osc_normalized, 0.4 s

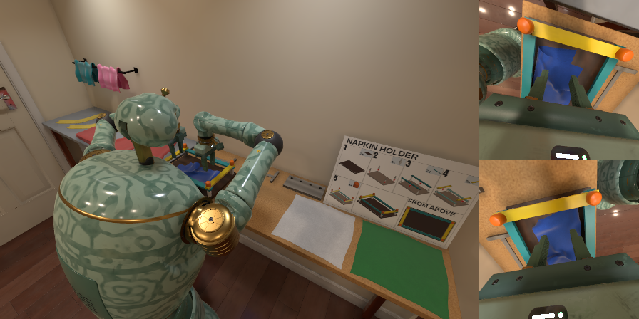R 457 57 121, 0 0 -100, -100 -1 0, 40. L 458 249 120, 1 0 -100, 100 2 1, 40. Base. Camera -130 -466 687, 70 43 -57, 52 -85 0

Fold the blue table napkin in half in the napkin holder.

[0.194, 0.023, -0.119, 0.000, 0.005, 0.001, 0.43, 0.176, -0.039, -0.114, 0.000, 0.000, 0.000, 0.33, 0.000, 0.000, 0.000]
